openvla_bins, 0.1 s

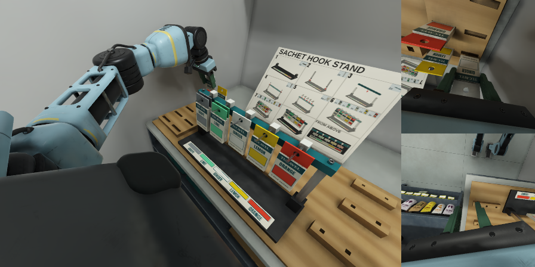R 313 199 119, 0 75 66, -85 -34 39, 32. L 38 -235 737, 30 53 79, -63 -52 58, 54. Base. Head 51 41. Camera 1297, 0 -75 -66

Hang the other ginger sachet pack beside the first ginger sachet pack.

128 128 128 128 128 128 75 128 115 116 128 128 128 102 128 128 128 128 128
